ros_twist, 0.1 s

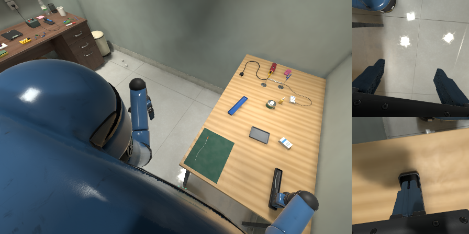R 461 -342 35, 0 0 -100, -17 99 0, 3. L 374 506 230, 0 0 -100, 0 100 0, 94. Base. Camera 86 44 958, 43 35 -83, 62 -78 0

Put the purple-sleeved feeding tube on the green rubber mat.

right_twist: {linear: {x: -0.005, y: 0.007, z: 0.224}, angular: {x: 0.00, y: 0.00, z: 0.00}}
right_gripper: {position: 0.000}
left_twist: {linear: {x: 0.000, y: 0.000, z: 0.000}, angular: {x: 0.00, y: 0.00, z: 0.00}}
left_gripper: {position: 0.094}
cmd_vel: {linear: {x: 0.000, y: 0.000}, angular: {z: 0.00}}
